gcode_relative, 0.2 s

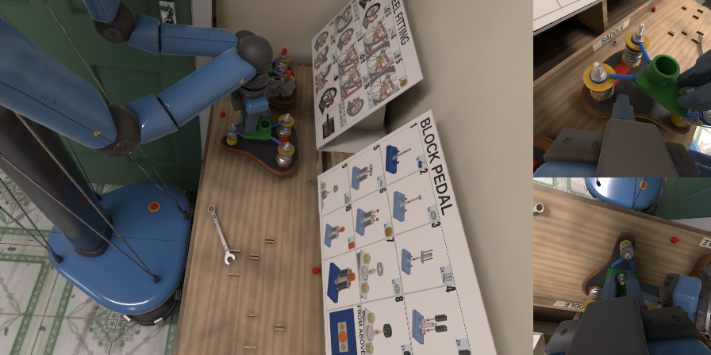R 444 67 129, 1 0 -100, -40 92 0, 18. L 500 118 66, 37 -64 -68, -87 -50 -1, 0. Base. Camera 432 -544 865, 7 52 -85, 99 3 11

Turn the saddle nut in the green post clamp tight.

T1 G91 G1 X0.0 Y0.0 Z0.0 A0.0 B0.0 C0.2 S7.1
T2 G91 G1 X0.0 Y0.0 Z0.0 A0.0 B0.0 C0.0 S0.3
